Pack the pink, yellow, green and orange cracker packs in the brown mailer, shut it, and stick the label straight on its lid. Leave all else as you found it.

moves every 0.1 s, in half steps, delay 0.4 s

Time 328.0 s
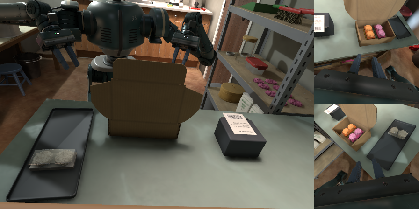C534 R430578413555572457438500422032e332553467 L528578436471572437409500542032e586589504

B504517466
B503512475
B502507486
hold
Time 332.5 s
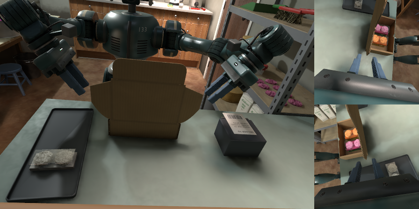C534 R455574368557582503504501400032e396548433 L544574371443582500499499600032e569558440

R537548505 L464548505
R533544504 L469544501
R520528502 L479528500
hold
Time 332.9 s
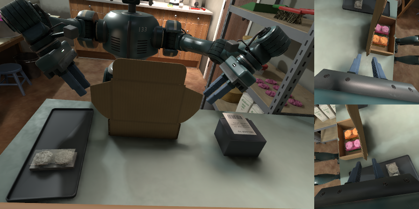C534 R458577369557582504505501400032e395550433 L541577372443582499499500600032e572562441

hold
R500500500498500501495 L502498499500502500495
hold
R498500501500500500495 L500500500500500500495
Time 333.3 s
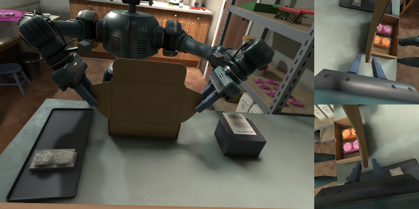C534 R463583369557582504505501400032e396552432 L537584372443582499498500600032e573566442

R498500501500500500495 L498500501500500500495
L500500500500500500495
R500500500500500500495 L500500500500500500495
L500500500500500500495
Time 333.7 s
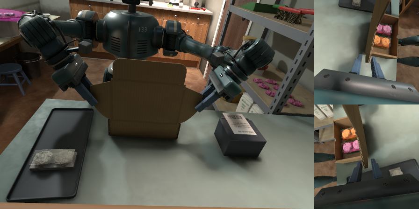C534 R462583369557582503505501400022e396552432 L537583372443582500499500600022e573566442

R500500500500500500495 L500500500500500500495
L500500500500500500496
R500500500500500500497 L500500500500500500497
L500500500500500500497
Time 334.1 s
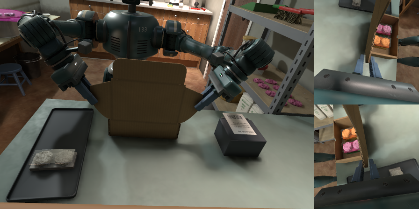C534 R462583369557582503505500400017e396552432 L537583372443582500499500600013e573566442

R500500500500500500497
L500500500500500500497
hold
R500500500500500500497
